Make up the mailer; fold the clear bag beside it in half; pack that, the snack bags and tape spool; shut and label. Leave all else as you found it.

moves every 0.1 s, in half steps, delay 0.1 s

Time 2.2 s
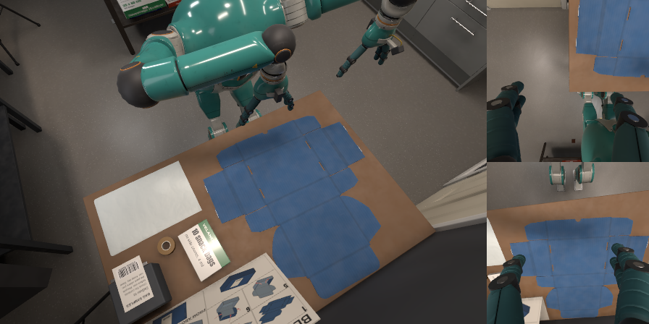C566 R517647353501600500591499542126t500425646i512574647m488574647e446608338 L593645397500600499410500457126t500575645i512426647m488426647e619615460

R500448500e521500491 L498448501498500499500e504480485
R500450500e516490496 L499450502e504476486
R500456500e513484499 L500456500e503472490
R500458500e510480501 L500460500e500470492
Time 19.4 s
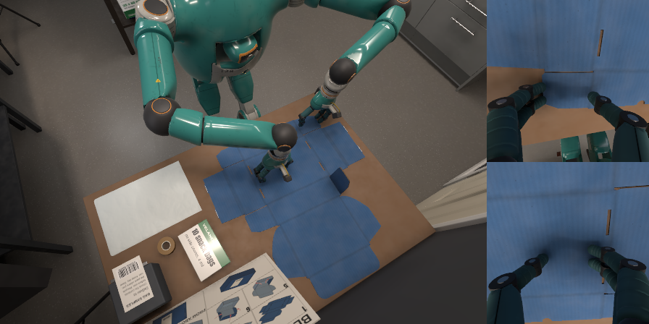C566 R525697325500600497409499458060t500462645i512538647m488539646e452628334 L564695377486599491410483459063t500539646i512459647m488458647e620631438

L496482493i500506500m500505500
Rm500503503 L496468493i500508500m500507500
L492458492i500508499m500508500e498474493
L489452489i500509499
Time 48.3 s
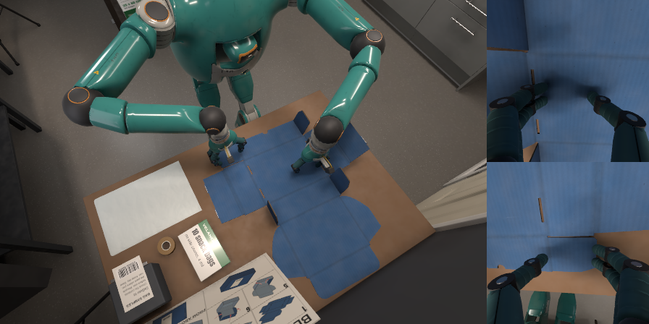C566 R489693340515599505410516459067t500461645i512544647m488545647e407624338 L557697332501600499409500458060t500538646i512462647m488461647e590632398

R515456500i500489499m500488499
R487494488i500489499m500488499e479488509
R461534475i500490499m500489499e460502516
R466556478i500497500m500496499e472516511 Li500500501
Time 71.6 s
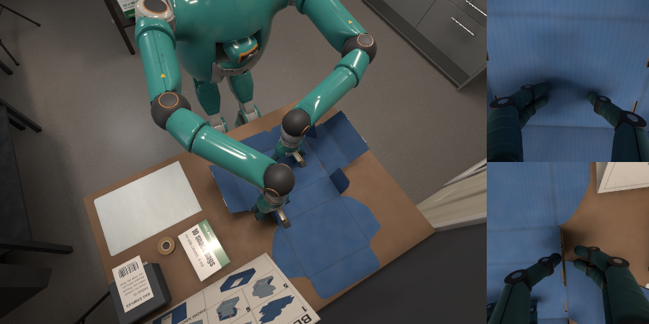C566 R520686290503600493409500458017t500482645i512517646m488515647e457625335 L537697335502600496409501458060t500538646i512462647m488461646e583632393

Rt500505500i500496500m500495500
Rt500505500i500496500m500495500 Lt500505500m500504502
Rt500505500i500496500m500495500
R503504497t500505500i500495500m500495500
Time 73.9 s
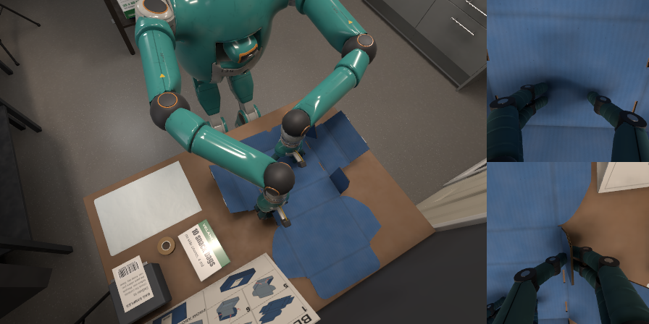C566 R520686291503600492409499458000t500492645i512507646m488507647e457625335 L537697335503600496409501458060t500539646i512462647m488462646e583632393

R482498543489500495500
R481506549491500495500
R480514551491500495500
R479522548491500495500t500513494m500486493 Lt500504501
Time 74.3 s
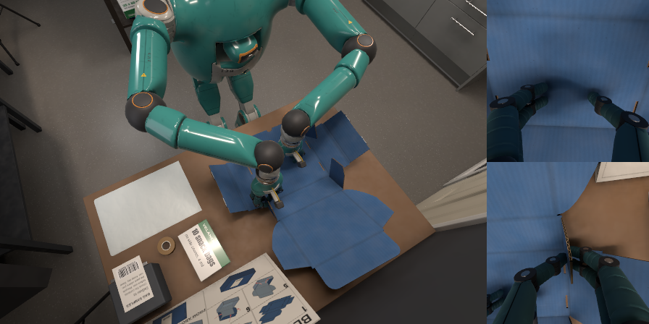C566 R516685300508598480409499459000t500492645i512507646m488508648e441622333 L537697335503600496409501458060t500539645i512462647m488462646e583632393

R480530544491500495500
R481538540493500496500 Li500500499
R482544535493500496500e471508500
R484548527493500496500
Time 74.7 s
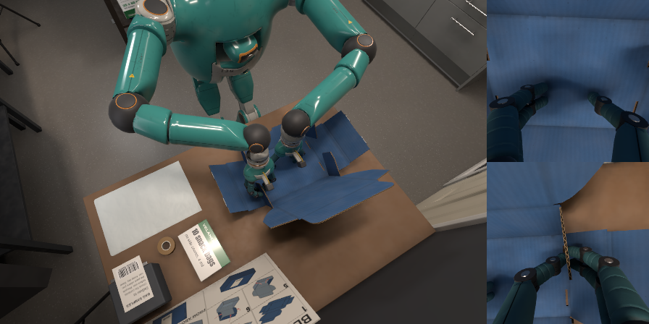C566 R513689308512595473409500459000t500492645i512506645m488508648e434623333 L537697335503600496409501458060t500539645i512462646m488462646e583632393

R491546518496500499500
R497540510 Li500500501
R499528502 Lt500504502
hold
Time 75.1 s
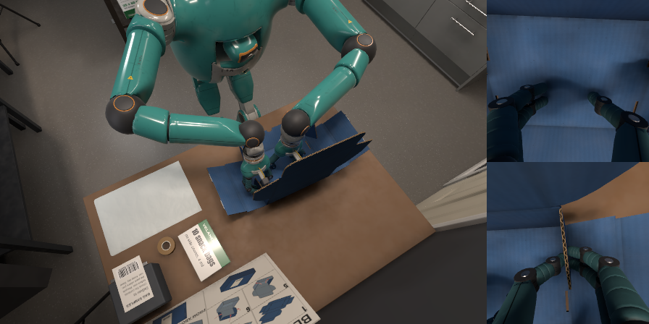C566 R513694311514594468409500458000t500493645i512507645m488508647e432625333 L537697335503600496409501458060t500539645i512462646m488462646e583631393

hold
L503536503t500502501i500501500
Rt500512495i500492497m500485493 L509502506t500492500i500509500m500510501
L513460512t500489500i500512500m500512501
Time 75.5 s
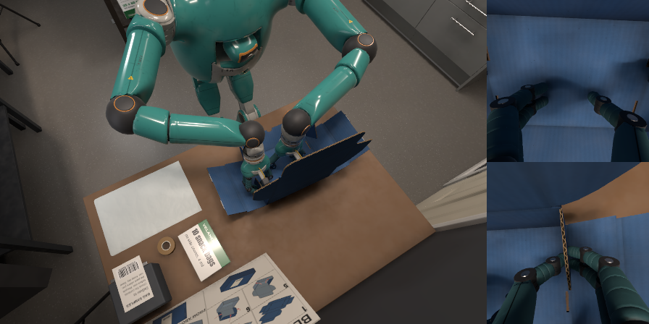C566 R513695311514594469409500458000t500493645i512507645m488508647e432625333 L537697335502600496409500458060t500540646i512462647m488463647e584631394

Rt500513494m500487494 L517418513t500488499i500512499m500513499
L522402518i500506499m500507499
L533418532498500499500t500494500i500506500m500505500
L545436548497500497500t500493498i500505499m500505499
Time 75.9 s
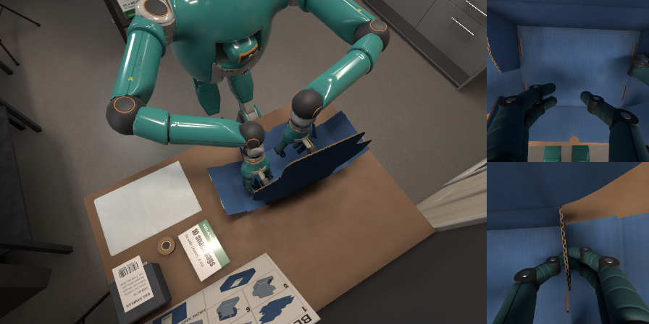C566 R513695311514594469409500458000t500492645i512507645m488507647e432625333 L541680340502600495409500458035t500527646i512474646m488476647e589624397

L557462563495500496500t500480493i500515496m500516495
L565484572494500498500t500495499i500503499m500504499
L568496577494500498500t500504502i500498501m500496501
L562498571495500496500
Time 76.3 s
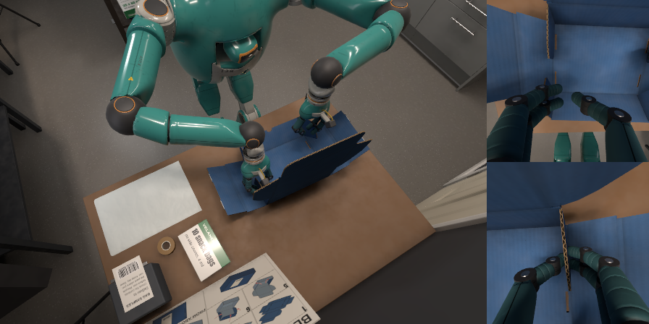C566 R513695311514594469409500458000t500493645i512507645m488507647e432625333 L555672354504599489409499458014t500515643i512483645m488485645e603618410

L538502543
hold
hold
hold
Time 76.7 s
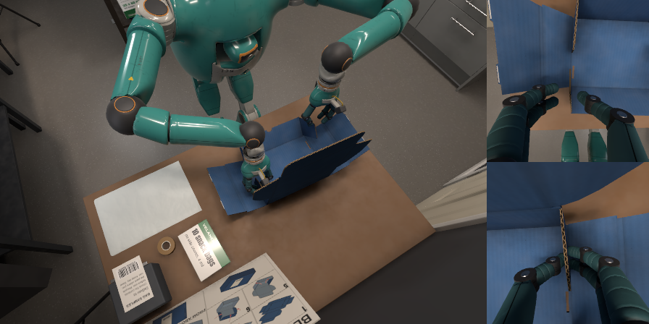C566 R513695311514594469409500458000t500493645i512507645m488507647e432625333 L561672362506599487409500458028t500523645i512478646m488478646e611617421

L501502498
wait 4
L500502500
hold
hold
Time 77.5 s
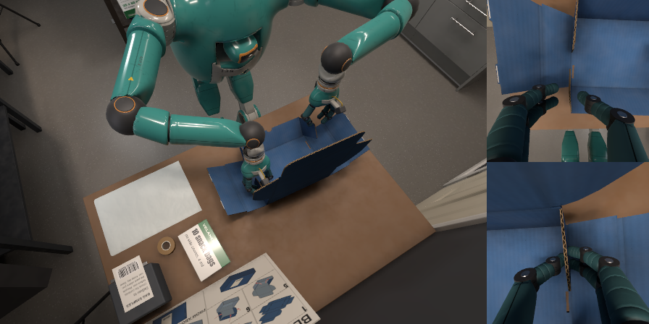C566 R513695311514594469409500458000t500493645i512507645m488507647e432625333 L561672362506599488409500458028t500523645i512478646m488478646e611617421

hold
L501526498t500495500i500504500m500505500
L501550498
L500560500t500495500i500504500
L500556500t500495500i500504500m500505500
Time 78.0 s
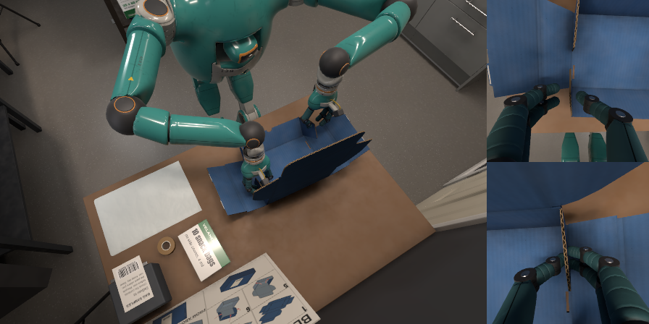C566 R513695311514594469409500458000t500493645i512507645m488507647e432625333 L561677362506599488409500458022t500520645i512481646m488481646e611620421

L498536499t500495500i500504500m500505500
Lt500495500i500504500m500505500
Lt500495500i500504500m500505500
Lt500495500i500504500m500505500
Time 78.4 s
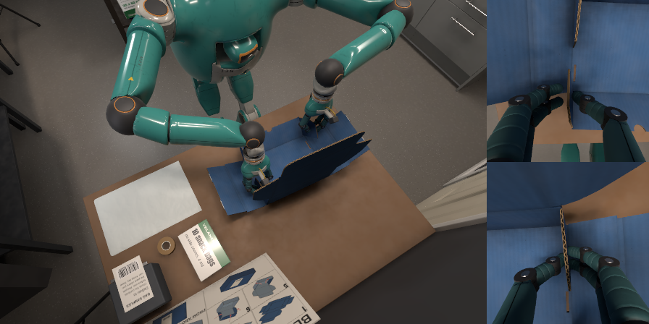C566 R513695311514594469409500458000t500493645i512507645m488507647e432625333 L561684362506599488409500458011t500514645i512485646m488486646e611624420

Lt500495500i500504500m500505500
Lt500495500i500504500m500505500
Lt500498500i500504500m500505500
L504502495t500497498i500502499m500502499
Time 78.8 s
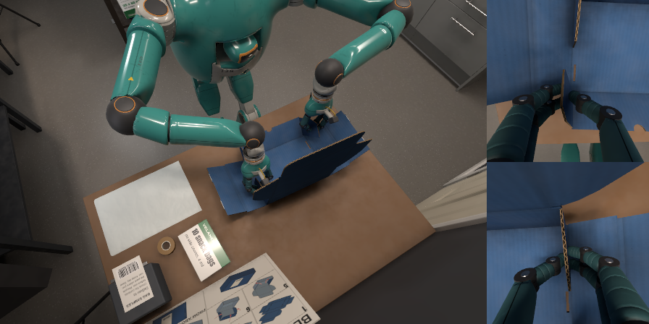C566 R513695311514594469409500458000t500493645i512507645m488507647e432625333 L561684362506599488409500458002t500509646i512489647m488492647e611624420

L507508481503500503500t500492496i500506497m500505497
L511514466509500505500t500486493i500509496m500508496
L513520460511500505500i500510496m500508496
R496522501500500500500 L512524462511500505500
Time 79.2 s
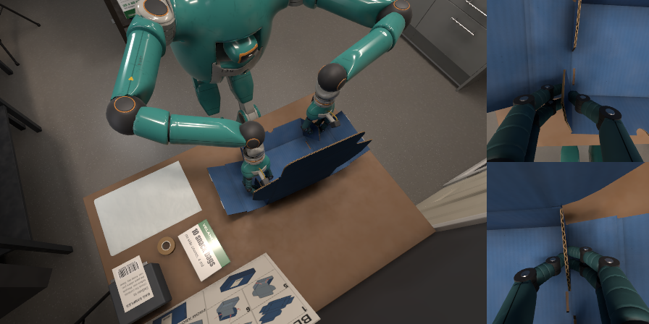C566 R513695311514594469409500458000t500493645i512507645m488507647e432625333 L562686359504599491409500458000t500507645i512490646m488494646e610625419

R494522500489500495500 L511530466511500505500i500511495m500509496
R493522502478500490500 L511534468509500505500e483512477
R493524502472500488500i500491496m500488495 L506532479506500502500
R493524502470500488500 L501524490
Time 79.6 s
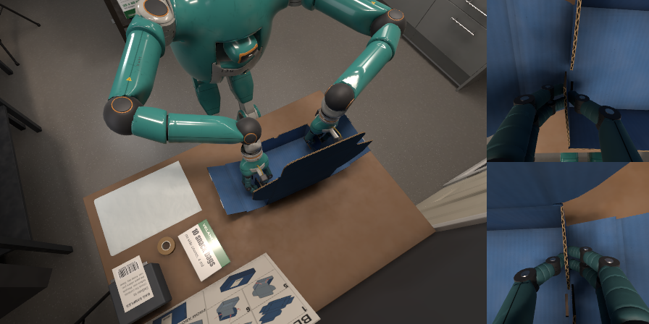C566 R513695311519590460409500458000t500492645i512507646m488507646e430625333 L564691352500600500409500458000t500507645i512490646m488493646e606628413

R494522500471500486500 L499518498
R496522501469500485500e491528502
R496522501469502485500
R496522499473502486500
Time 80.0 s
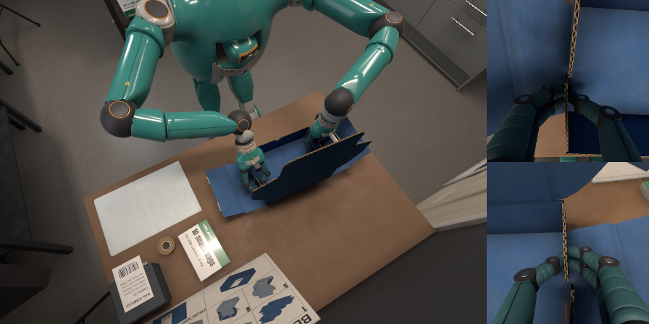C566 R512695311528575440409500458000t500492645i512507646m488506645e426629333 L564692351500600500409500458000t500506644i512491646m488492646e605628412

R498520499484500491500
Rt500515493i500493497m500491498
Ri500492496m500489496
hold
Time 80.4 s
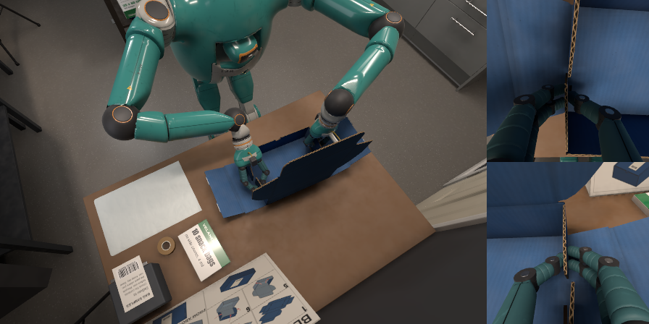C566 R512695311532565432409500458000t500491645i512506646m488506645e426633334 L564692351500600500409500458000t500506644i512491646m488492646e605628412

R497520495496502499500
R497520497490502497500
R499520498487500494500
R499522498489500495500
hold
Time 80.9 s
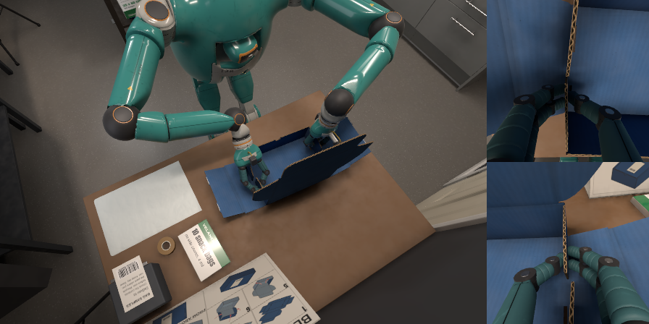C566 R513695311533563430409500458000t500491645i512506646m488506646e426634334 L564692351500600500409500458000t500506644i512491646m488492646e605628412

hold
hold
L501502496
hold
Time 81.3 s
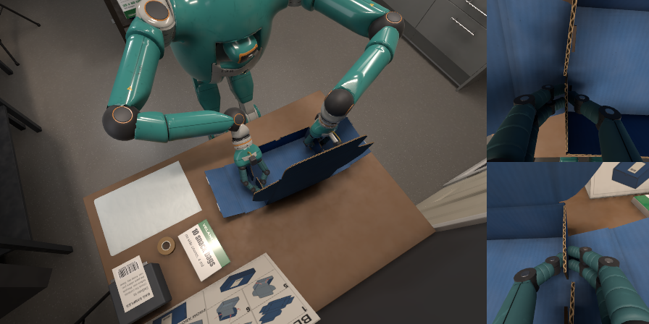C566 R513695311533564430409501458000t500491645i512506646m488506646e425634334 L564692351500600500409500458000t500506644i512491646m488492646e605628412

hold
hold
L501502498500500500500
hold
hold
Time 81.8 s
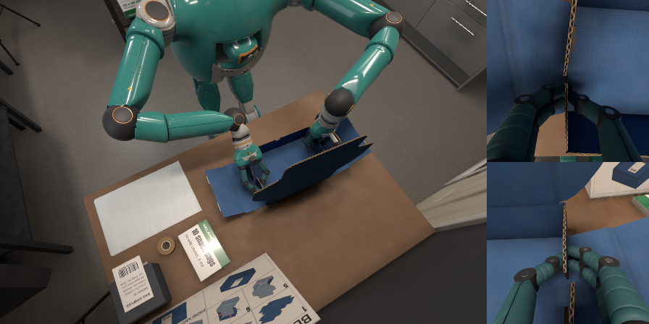C566 R513695311533564430409501458000t500491645i512506646m488506646e425634334 L564692351500600501409500458000t500506644i512491646m488492646e605628412

hold
Lt500490496m500511496
L501506498t500495498i500505498m500505498
L500512500t500500499i500499500m500499500
L502514501t500502500i500498500m500498500
L502514501t500503500i500497500m500497500
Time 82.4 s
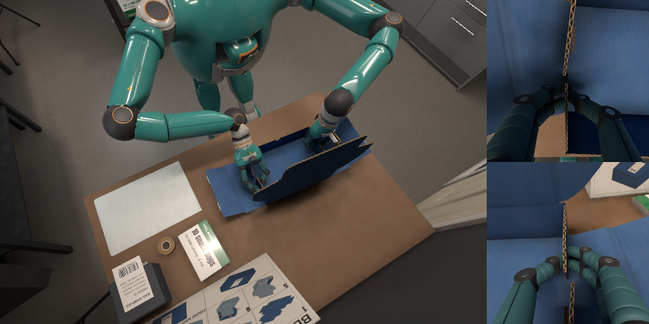C566 R513695311533563430409501458000t500491645i512506646m488506646e425634334 L564693351500600500409500458000t500507644i512490646m488491646e605628412

Lt500504500i500496500m500496500
Lt500510500i500491500m500491500
Lt500518501i500483501m500484501
Lt500518501m500484501
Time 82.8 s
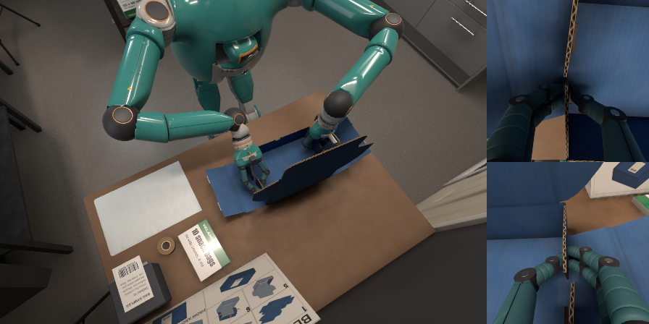C566 R513695311533564430409501458000t500491645i512506646m488506646e425634334 L564694351500600500409500458014t500515645i512483646m488485646e605629412

Lm500488500
Lt500506500i500494500
Li500495500m500496500
Lm500498500
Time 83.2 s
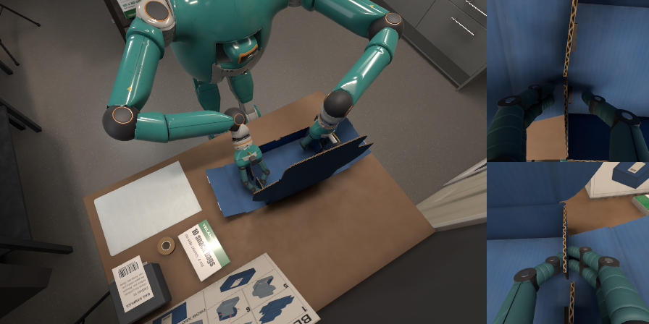C566 R513695311533564430409501458000t500491645i512506646m488506646e425634334 L564694351500600500409500458041t500530646i512472646m488471646e605629412

hold
L501500498i500497500
hold
L501500498i500499500
L500474500495500503500i500501500
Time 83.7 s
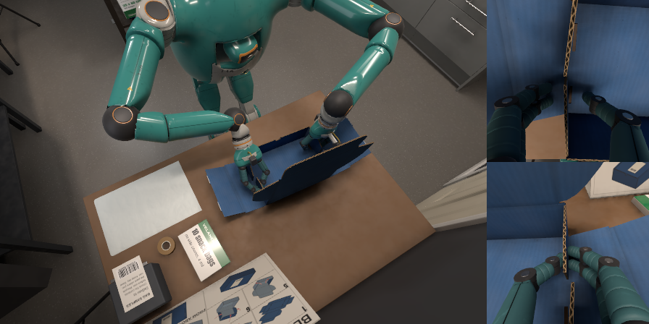C566 R513695311533564430409501458000t500491645i512506646m488506646e425634334 L564694351500600500409500458044t500531645i512469646m488470647e605629412

L499432504491502504500
L509410506488502507500
L521410508487504511500
L548428507483504518500
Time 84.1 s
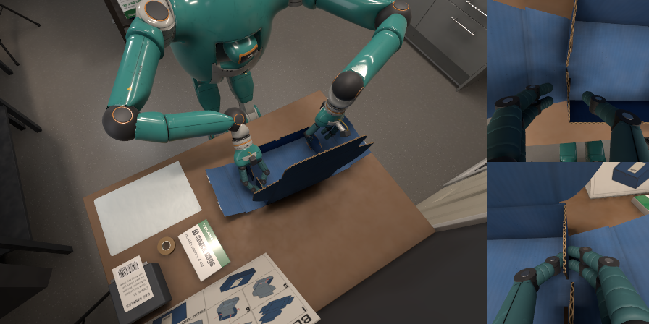C566 R513695311533564430409501458000t500491645i512506646m488506646e425634334 L565679352496600492409493460044t500531645i512469646m488470647e609623416

L577454506481504524500
L595474507482502528500
L600480506481502530500
L597494508481504530500
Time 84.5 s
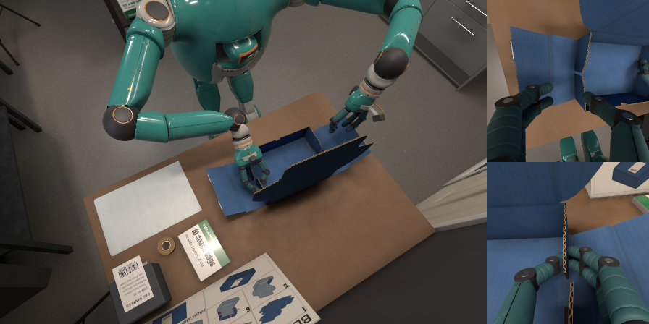C566 R513695311533564430409501458000t500491645i512507646m488506646e425634334 L582669354478595479411472464044t500531645i512470646m488470647e618621433

L592512513481504530500
L587534515483504531500e513520558
L582550518485504531500
L577558521485504531500
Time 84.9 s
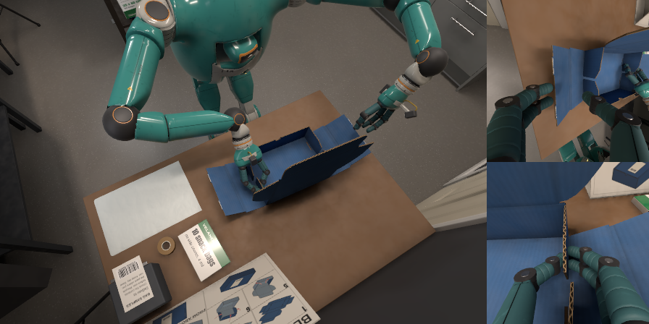C566 R513695311533564430409501458000t500491645i512507646m488506646e425634334 L601672357456584468419448472044t500531645i512470646m488470647e622624449

L575560520485504531500
L554546515490504522500
L523522506495502509500
hold
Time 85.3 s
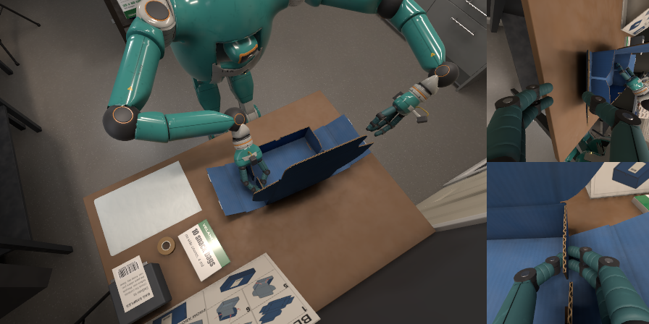C566 R513695311533564430409501458000t500491645i512507646m488506646e425634334 L614682361440571463431431480044t500531645i512470646m488470647e623634452

hold
hold
L501506496500500500500t500501500m500499500
L497526495498502506500t500503500i500497500m500497500
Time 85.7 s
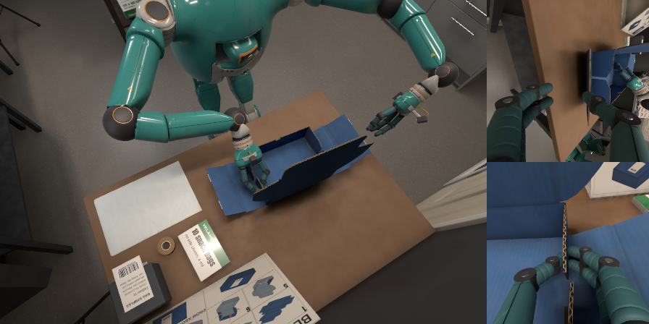C566 R513695311533564430409501458000t500491645i512507646m488506646e426634334 L614682361440571463430431480044t500531645i512470646m488470647e623634452

L493546494497502512500
L489554493494502513500i500498500
L486548492495500511500
L473528486t500501500
